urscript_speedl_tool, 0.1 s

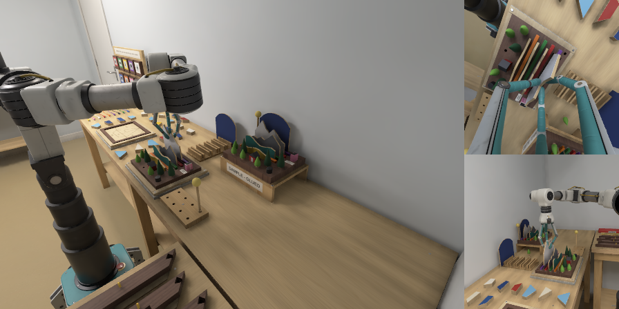R -276 413 922, 0 100 0, 76 0 65, 11, tips 0 -7 199, 12 7 200, -12 7 199. Base. Camera 554, -1 48 88, 100 2 0

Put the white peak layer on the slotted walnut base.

speedl(in_tool([-0.019, -0.001, 0.018, 0.01, 0.50, -0.17]), a=5)
rq_move(255)
set_thumb([0.000, 0.000, 0.000])
set_index([0.000, 0.000, 0.000])
set_middle([0.000, 0.000, 0.000])
set_base([0.000, 0.000, 0.00])
